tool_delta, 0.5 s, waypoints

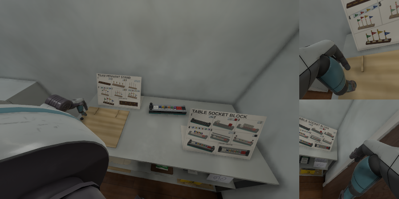R 464 141 -286, 0 100 0, 56 0 83, 119, tips 21 -14 152, 30 130 154, 6 130 154. L -512 623 505, 4 100 2, 29 1 -96, 20, tips 22 -30 153, 22 -87 154, 9 -55 92. Base. Head 34 44. Camera 729, 0 70 72, 100 0 0

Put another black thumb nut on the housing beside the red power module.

R500500500t500500500i500500500m500500500 L432490534500495484499t500501500i500500500m500500500 B500500500
